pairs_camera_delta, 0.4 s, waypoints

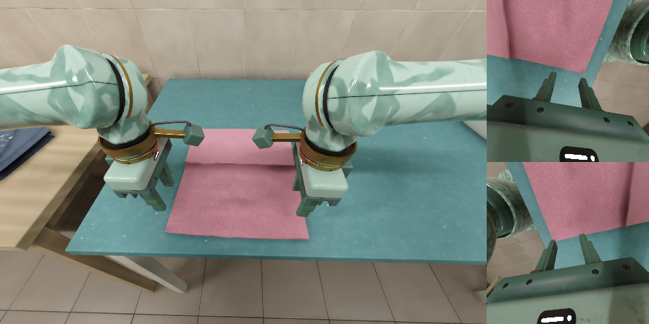R 109 68 359, -1 65 76, 4 -75 65, 44. L -154 59 366, 1 66 75, -4 75 -66, 44. Base. Head 0 49. Camera 399, 0 -66 -75

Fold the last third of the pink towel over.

R: position x=+7 y=+55 z=+10 rotation rx=+0.1 ry=+0.0 rz=+0.0 | L: position x=+9 y=+54 z=+10 rotation rx=+0.6 ry=-0.4 rz=-0.3 | base forward=+0 left=+0 turn_left=+0.0 | head pan=-0.1 tilt=+0.0
